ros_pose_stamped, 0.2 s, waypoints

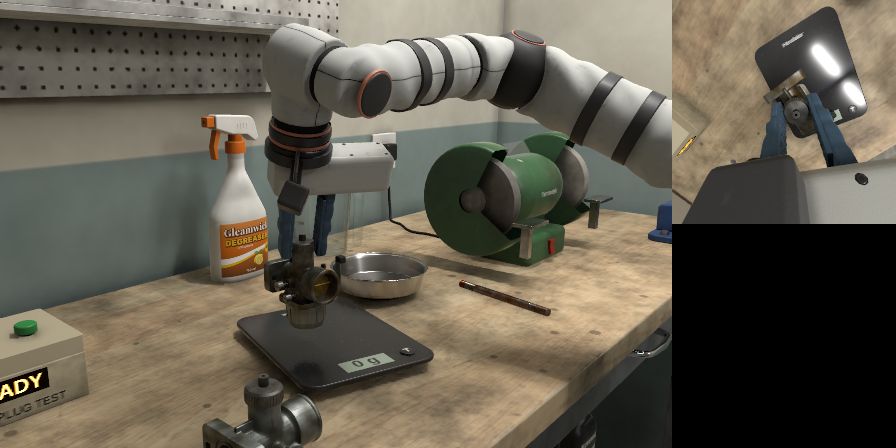R 339 -549 141, -16 -30 -94, -88 48 -1, 28. Camera 802 -45 324, -71 -67 -23, -68 73 0
pose: {position: {x: 0.3389, y: -0.5488, z: 0.1409}, orientation: {x: 0.502, y: -0.847, z: 0.091, w: 0.148}}
gripper: {position: 0.0285}

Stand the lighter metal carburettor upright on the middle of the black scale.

pose: {position: {x: 0.3227, y: -0.5518, z: 0.1395}, orientation: {x: 0.439, y: -0.882, z: 0.077, w: 0.155}}
gripper: {position: 0.0186}
